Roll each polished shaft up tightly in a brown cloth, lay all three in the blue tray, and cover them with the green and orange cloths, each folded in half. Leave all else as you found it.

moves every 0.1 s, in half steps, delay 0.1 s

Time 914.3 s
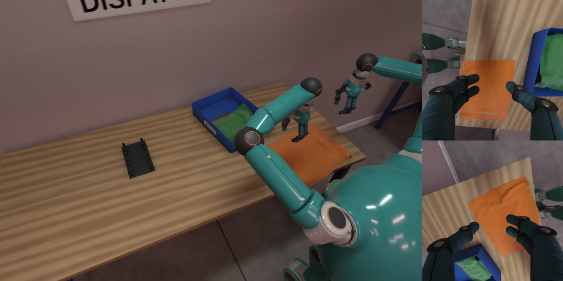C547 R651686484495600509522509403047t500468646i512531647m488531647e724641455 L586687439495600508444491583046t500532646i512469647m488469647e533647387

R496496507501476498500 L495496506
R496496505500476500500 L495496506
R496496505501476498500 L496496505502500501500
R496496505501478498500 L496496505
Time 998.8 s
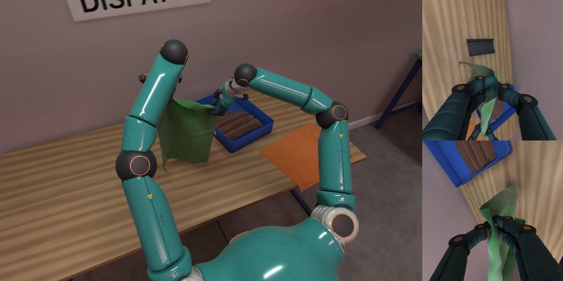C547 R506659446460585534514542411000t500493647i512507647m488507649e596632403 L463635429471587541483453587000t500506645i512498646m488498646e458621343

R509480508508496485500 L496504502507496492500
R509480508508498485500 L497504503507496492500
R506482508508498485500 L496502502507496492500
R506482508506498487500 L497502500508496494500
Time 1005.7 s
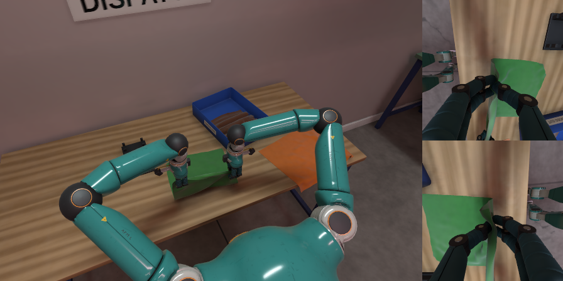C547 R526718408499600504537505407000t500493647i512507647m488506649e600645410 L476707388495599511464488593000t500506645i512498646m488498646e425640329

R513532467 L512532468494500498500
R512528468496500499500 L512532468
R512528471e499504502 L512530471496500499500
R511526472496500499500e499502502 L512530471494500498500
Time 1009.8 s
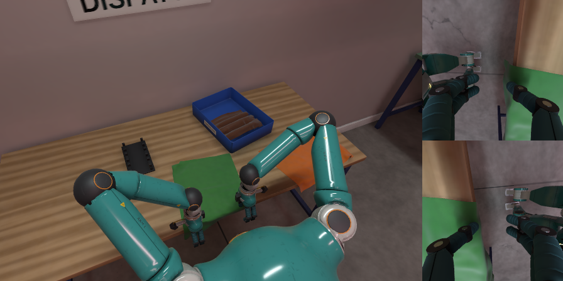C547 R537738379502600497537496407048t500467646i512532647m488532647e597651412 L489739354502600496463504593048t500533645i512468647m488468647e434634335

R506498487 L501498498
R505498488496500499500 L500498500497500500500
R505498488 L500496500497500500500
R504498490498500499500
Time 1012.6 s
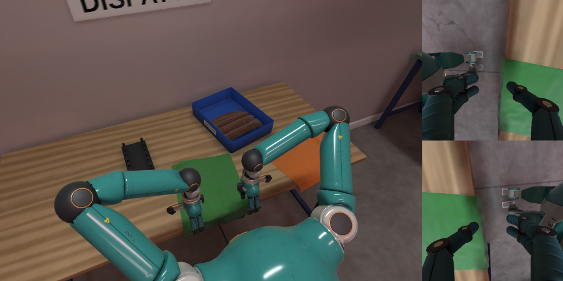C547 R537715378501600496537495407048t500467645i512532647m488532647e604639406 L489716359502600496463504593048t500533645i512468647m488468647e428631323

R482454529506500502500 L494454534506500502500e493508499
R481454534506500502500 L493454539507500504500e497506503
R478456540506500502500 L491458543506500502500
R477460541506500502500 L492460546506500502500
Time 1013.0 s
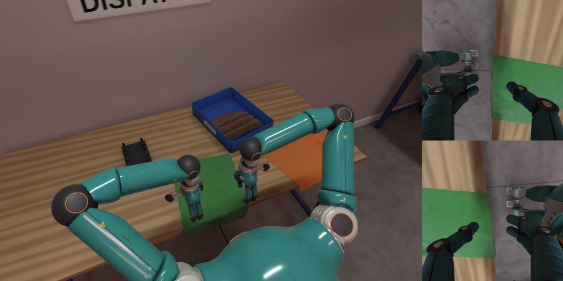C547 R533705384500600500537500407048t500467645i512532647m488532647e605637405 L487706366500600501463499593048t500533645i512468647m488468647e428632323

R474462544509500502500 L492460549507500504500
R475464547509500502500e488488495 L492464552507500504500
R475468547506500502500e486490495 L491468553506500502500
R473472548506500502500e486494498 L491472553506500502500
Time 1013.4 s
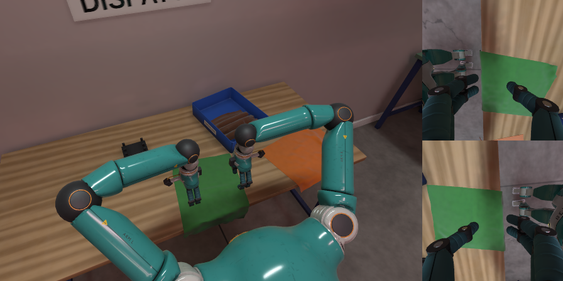C547 R528697394498600505537505407048t500467645i512532647m488532647e602635404 L485698377498600505463494593048t500533645i512468647m488468647e430630326

R475478547506500502500e482498500 L489476552506500502500
R476480545506500502500 L490476550
R477484541506500502500 L492482546504500501500
R481486537504500501500 L493486542506500502500
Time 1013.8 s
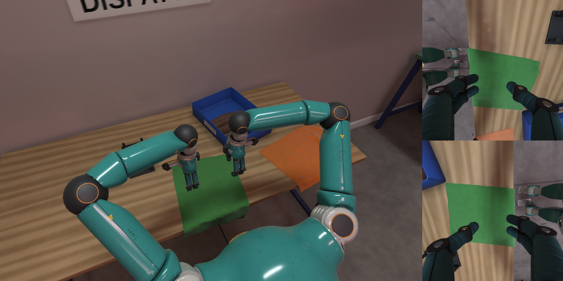C547 R523692404496600508536509407048t500467645i512532647m488532647e599635404 L483693389497600508463491593048t500533645i512468647m488468647e433630330

R484490531504500501500 L494488534
R486492525 L495490527503500500500
R492496512 L498496514
R497498503
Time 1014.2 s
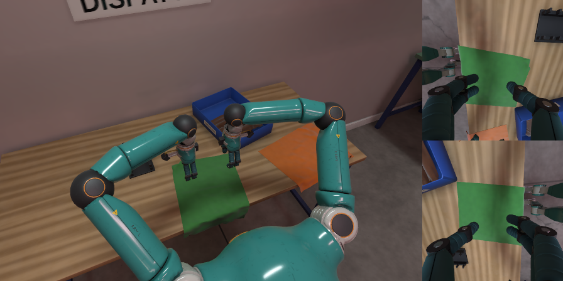C547 R519690411496599511536511408048t500467645i512532647m488532647e596635405 L482690396496599511464488592048t500533645i512468647m488468647e435630333

L500500500502500501500
L500500500
hold
B501498500
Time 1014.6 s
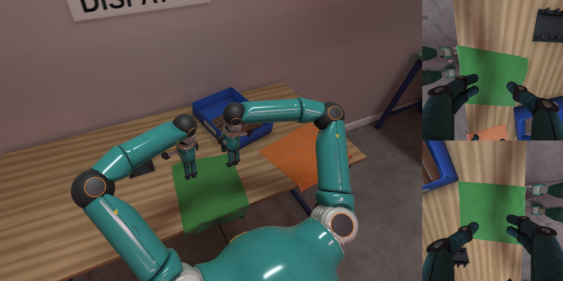C547 R519690411496599511536512408048t500467645i512532647m488532647e596635405 L482690396495599511464488592048t500533645i512468647m488468647e435630333

B503494501
B506489502
B508485502
B510482502
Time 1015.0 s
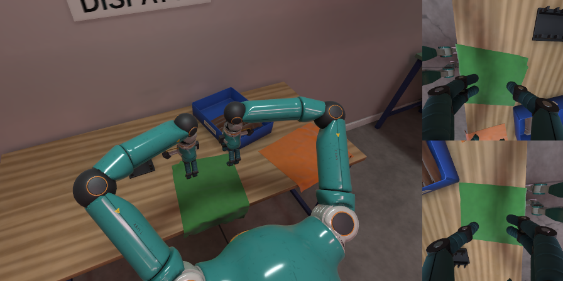C547 R521690413496599511537512408048t500467645i512532647m488532647e599635409 L484690398495599512463488592048t500533645i512468647m488468647e438630336

B512478503
B514474504
B515471505
B517469505
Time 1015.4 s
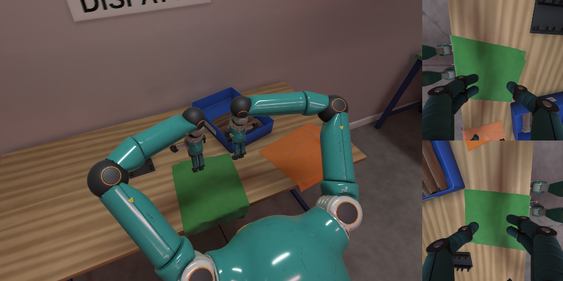C547 R527690422496599511538512408048t500467645i512532647m488532647e605635419 L490690406495599512462488592048t500533645i512468647m488468647e445630344

B518467505
B519465505
B520463505
B520463505
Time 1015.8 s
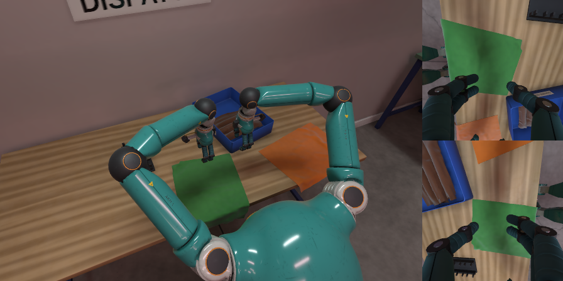C547 R536690435495599511539512409048t500467645i512532647m488532647e614635433 L499690419495599511461488591048t500533645i512468647m488468647e455630356

B520462506
B520462506
B520462506
B520464505
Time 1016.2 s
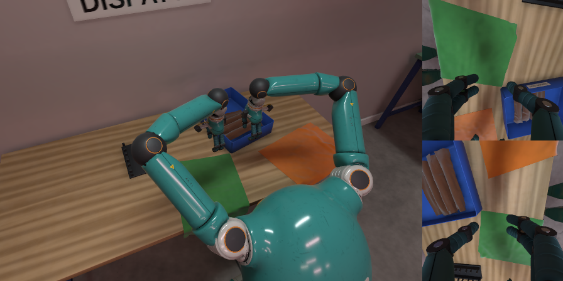C547 R544690447495599511540512409048t500467645i512532647m488532647e622635445 L508690431495599511460488591048t500533645i512468647m488468647e464630365

B519466505
B518468505
B516470504
B514472504
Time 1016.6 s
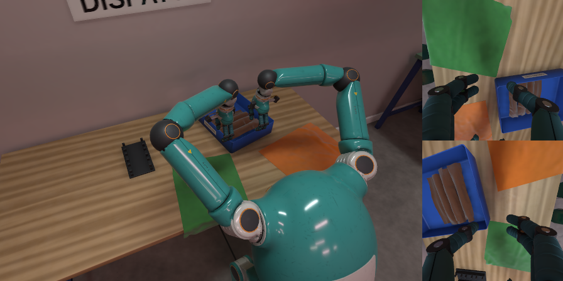C547 R554690462495599510542512410048t500467645i512532647m488532647e632635462 L517690445495599511458488590048t500533645i512468647m488468647e475630380

B513475504
B511479503
B509484502
B507488502
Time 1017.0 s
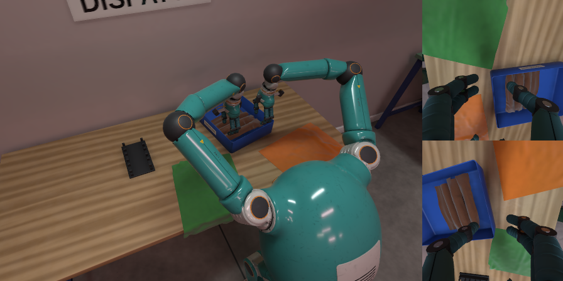C547 R560690471495599510543512410048t500467645i512532647m488532647e637635471 L523690454495599511457488590048t500533645i512468647m488468647e481630388

B505491501
hold
hold
hold
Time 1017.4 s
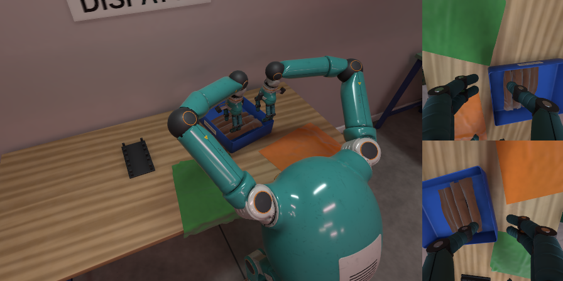C547 R561690474495599510543512411048t500467645i512532647m488532647e638635473 L525690456494599511457488589048t500533645i512468647m488468647e483630390

hold
hold
hold
hold
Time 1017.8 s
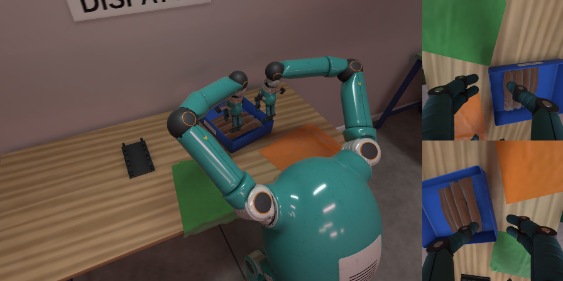C547 R561690474495599510543512411048t500467645i512532647m488532647e638635473 L525690456495599511457488589048t500533645i512468647m488468647e483630389

hold
R498502506i500501500 L500502506
R497504516500498500500 L502502515500498500500
R494504524500496500500 L504504522500496500500
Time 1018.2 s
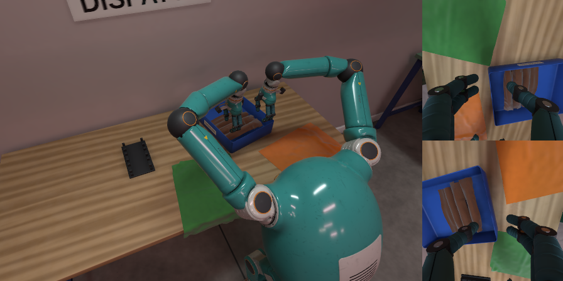C547 R561690474495599510543512411048t500467645i512532647m488532647e638636474 L525691457495599511457488589048t500533645i512468647m488468647e483630391

R492504527502496501500 L504506525500496500500
R489506530502496501500 L505508528502494501500
R489508533500494500500 L503508532502494501500
R490510539500494500500 L504508535500494500500
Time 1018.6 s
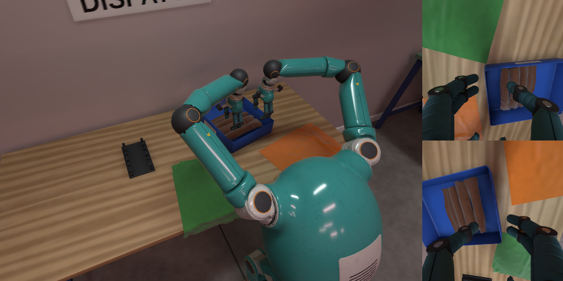C547 R559691481494599511546512412048t500467645i512532647m488532647e636638475 L526692463494599511453487587048t500533645i512468647m488468647e486631396

R490512542503494500500 L504510538501494498500
R487512542503492500500e489508504 L504512541503494500500
R487512542502492501500e489508504 L504512544502492501500
R487514545502492501500 L503514545502492501500
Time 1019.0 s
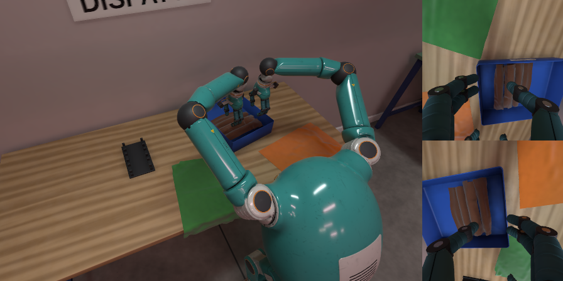C547 R557693489494599511550513415048t500467645i512532647m488532647e634640476 L527694470494599511450487585048t500533645i512468647m488468647e489633400

R487516545502492501500 L502516547502494501500
R486516543 L500516548502496501500
R486516543503498503500 L500516545
R486518543 L500518545503498500500
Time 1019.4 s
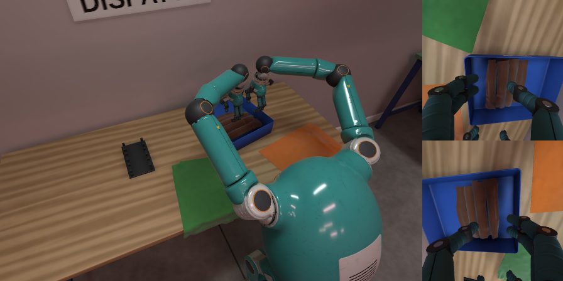C547 R553697499493599511554514417048t500467645i512532647m488532647e630645478 L527698481492599511446486583048t500533645i512468647m488468647e496637410

R487520542 L499518547
R488520540503500500500e480510501 L497520546
R488520538504500501500 L497520543503500503500
R487518536 L497520543
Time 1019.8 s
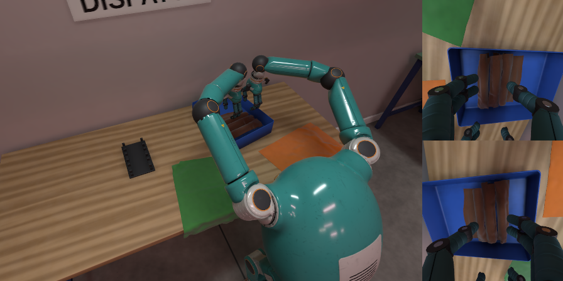C547 R551701508492599513555515418048t500467645i512532647m488532647e626648479 L527702491492599512445485582048t500533645i512468647m488468647e501642416

R489520533 L497520540
R491518532502500501500 L497520537503500500500
R492518530 L495518536
R492514525 L495516530502500501500
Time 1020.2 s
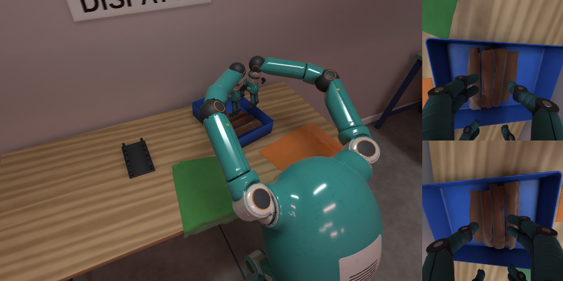C547 R548705516491599514554516418048t500467645i512532647m488532647e622652480 L526706500491599514445484582048t500533645i512468647m488468647e506648422

R493514520502500501500 L496514526502500501500
R494512516 L497512521
R495510512 L498510517
L498506509502500501500
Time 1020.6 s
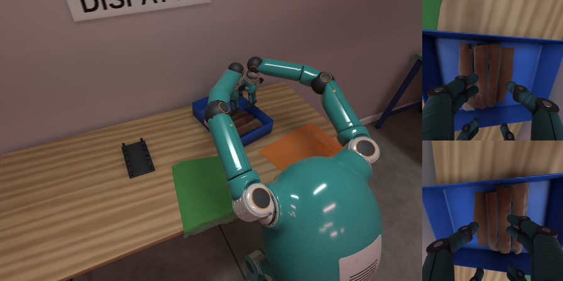C547 R547708520490599514554517418048t500467645i512532647m488532647e620655480 L525709505491599514445483582048t500533645i512468647m488468647e510652425

R500502503
L500498500
hold
hold
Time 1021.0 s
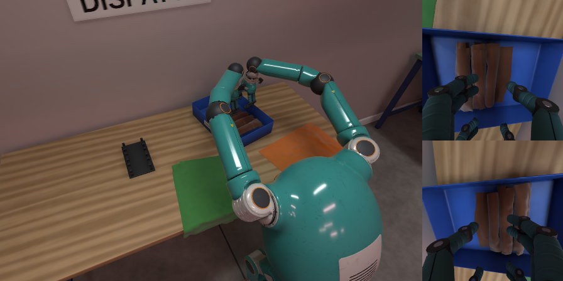C547 R547709521490598514554517418048t500467645i512532647m488532647e620655480 L525709506490598515445482582048t500533645i512468647m488468647e510652425

R497506500503500500500 L497506500
R493510502 L495512503502500501500
R490516502502502501500 L492516503
R490520502503502503500 L492518503502502501500
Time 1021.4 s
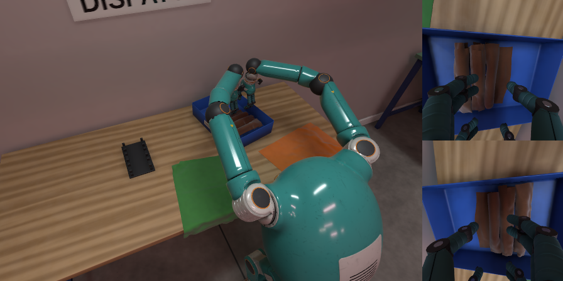C547 R546710521490598516554518418048t500467645i512532647m488532647e619655480 L524711506490598516446481582048t500533645i512468647m488468647e510652425

R489524501503500503500 L490524505504502501500
R487524502503500503500 L490526505
R486526504503500503500e493506499 L489528506503500503500
R490528505503502503500 L491528508505500504500
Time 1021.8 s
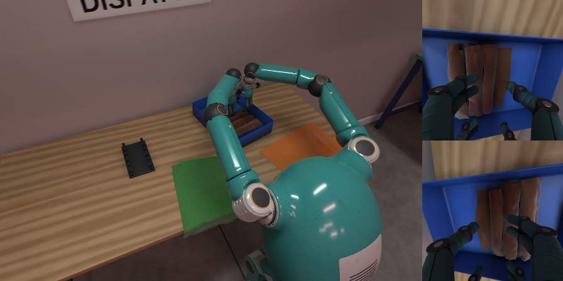C547 R543716522488598518553521418048t500467645i512532647m488532647e618658480 L522717508489598518447479582048t500533645i512468647m488468647e508655425

R492528506505502504500 L492530509505502504500
R492532506 L491530508503502503500
R493530508504500501500 L495530509504500501500
R493528508506500502500 L496528507506500502500
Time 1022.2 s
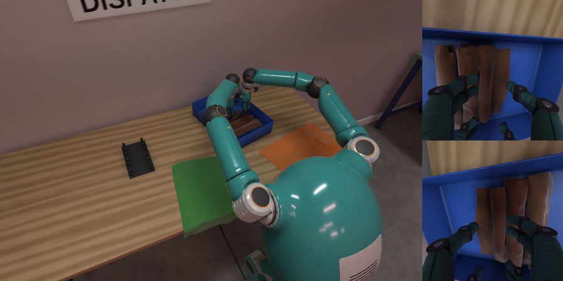C547 R541722523487597521552525418048t500467645i512532647m488532647e617661481 L520723510487597521448475581048t500533645i512468647m488468647e507657426

R495528506505500504500 L496528507
R496526507 L493526508503500503500
R496524507503500503500 L493526508503500503500
R493522508 L496522507503500503500
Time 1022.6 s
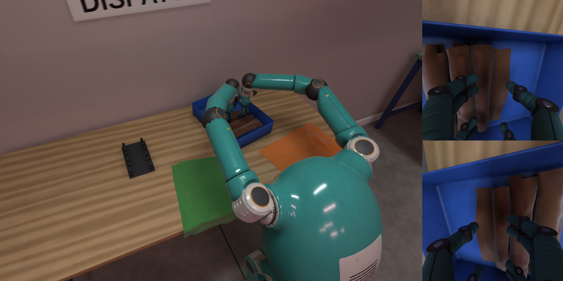C547 R540728525485596524551528419048t500467645i512532647m488532647e617664482 L519729511485596524448472581048t500533645i512468647m488468647e506660426

R496518507 L496518507
R496512507502500501500 L495512506
R498506506 L496506505503500500500
R496502505 L498500506
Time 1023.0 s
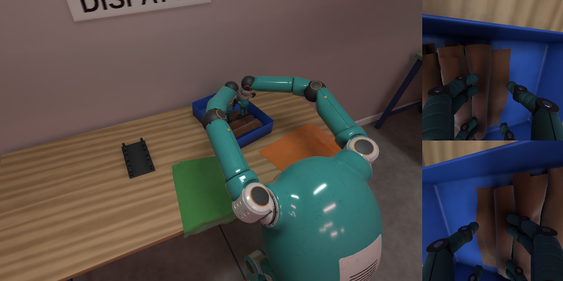C547 R539731526484596525551529419049t500467645i512532647m488532647e616666482 L518732513484596525449471581048t500533645i512468647m488468647e507662427

R496500505502500501500 L496496507
R496498507 L496498507
R494498510 L495498509502500501500
R494500510503500500500m500500499 L495498509
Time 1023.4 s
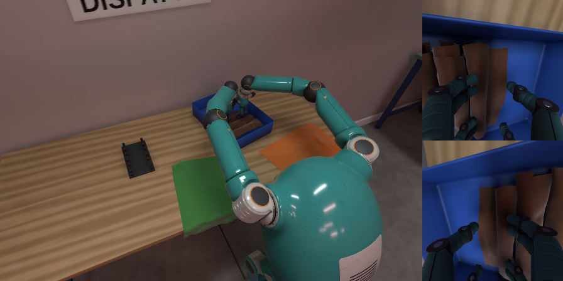C547 R538730528484595525551530419049t500467645i512532647m488533647e615667482 L517731514484595526449470580048t500533645i512468647m488468647e507663428

R494500510 L494498510
R492500512 L492498512502500501500
R491502513502500501500 L492498512
R492502512 L492500512502500501500
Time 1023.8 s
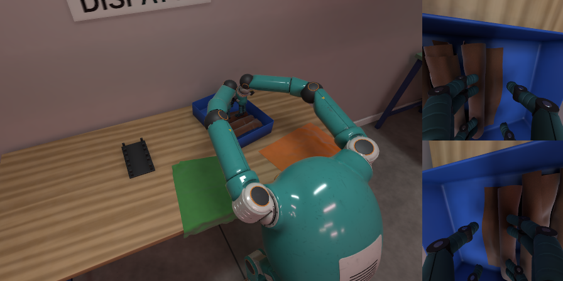C547 R537729530484595526551531420048t500467645i512532646m488532646e613667481 L516730516483595527449469580048t500533645i512468647m488468647e509664428

R492502512503500503500m500500501 L492500512
R492504515 L492500512502500501500
R492504515 L492500512
R492504512503500500500i500502501m500501501 L492500512502500501500
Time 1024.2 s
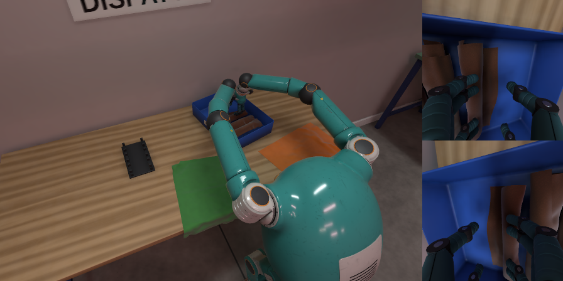C547 R535729533483595527551532420047t500467645i512531646m488531646e610669480 L514730519483595527449468580048t500533645i512468647m488468647e511666430

R494504510m500502501 L492500512
R494504510i500503501 L494500510502500501500
R494504510502500501500m500503501 L495500509
R493504508 L495500509502500501500
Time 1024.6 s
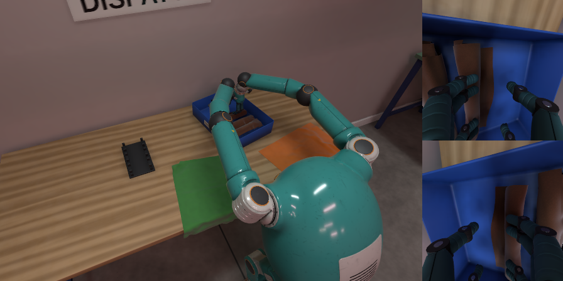C547 R534729535482594528550533420048t500467645i512532647m488531647e608670479 L513730521482594528449467580048t500533645i512468647m488468647e513668431

R496504507502500501500i500503500 L496502507
R498504506 L496502507
Rm500503500
R499504502
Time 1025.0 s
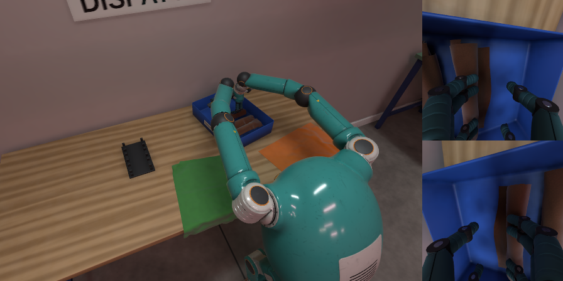C547 R533729536482594529550534420049t500467645i512533647m488532647e606671479 L512730522482594528450466579048t500533645i512468647m488468647e515670431

hold
hold
R500496500 L500492500
R500490500 L500486500
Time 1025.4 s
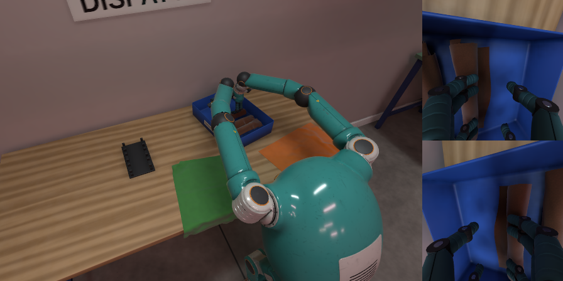C547 R533729536482594529550534420049t500467645i512533647m488533647e606671479 L512730522482594529450466579048t500533645i512468647m488468647e515670431

R501486498i500501500m500501500e503484500 L501486498
R503488497i500499500m500499500 L503492497
R504492493m500498500 L505496491
R508496488 L506496487
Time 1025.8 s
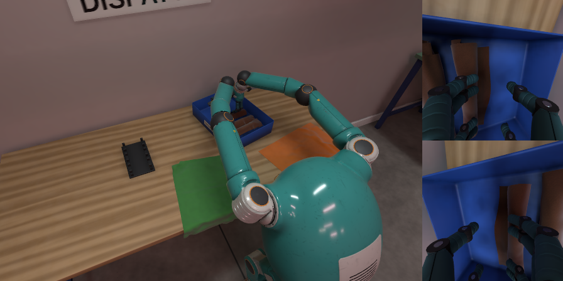C547 R533727535482594529550534421050t500467645i512534647m488534647e607668479 L513728521482594529450466579048t500533645i512468647m488468647e513667431

R512500484498500499500i500499500 L510500482
R512502481 L512502481498500499500e484478488
R512504481 L512506481e488480492
R512510481 L512510484498500499500
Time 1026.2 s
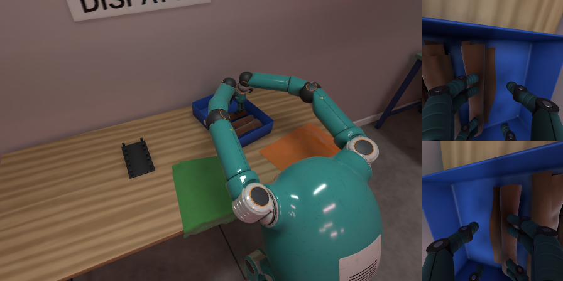C547 R536727531482594528551534421049t500467645i512533647m488533647e612666480 L515728518482594528449466579048t500533645i512468647m488468647e510662428

R510516485498500499500 L510516485
R508516488 L506516490498500499500
R504516495 L501516496
R500514500 L499514502
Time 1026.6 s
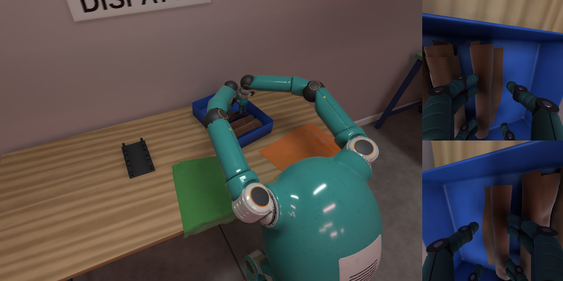C547 R538730529483594528551533420049t500467645i512533647m488533647e615666482 L516731515483595527449468580048t500533645i512468647m488468647e508662428

R496512505 L498512506
R496510507 L496510507
R496506507 L496504507
R496500505 L496500505502500501500
